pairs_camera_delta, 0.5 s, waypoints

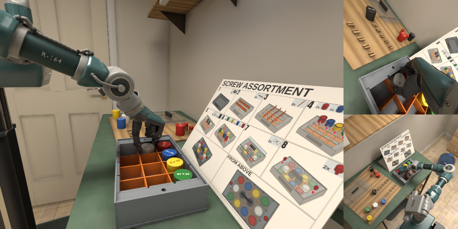R -79 97 519, -4 97 24, 68 -15 72, 24, tips 16 20 124, 15 73 126, 6 44 63, -10 43 56, -22 42 50. Base. Camera 1162, 3 -97 -25

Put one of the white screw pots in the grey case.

position x=+0 y=+0 z=+0 rotation rx=-0.2 ry=-0.1 rz=+0.5 grip=+7 thumb thumb_x=+0 thumb_y=-5 thumb_z=+0 index index_x=+0 index_y=+5 index_z=+0 middle middle_x=+0 middle_y=+0 middle_z=+0 ring ring_x=+0 ring_y=+0 ring_z=+0 little little_x=+0 little_y=+0 little_z=+0 | base forward=+0 left=+0 turn_left=+0.0
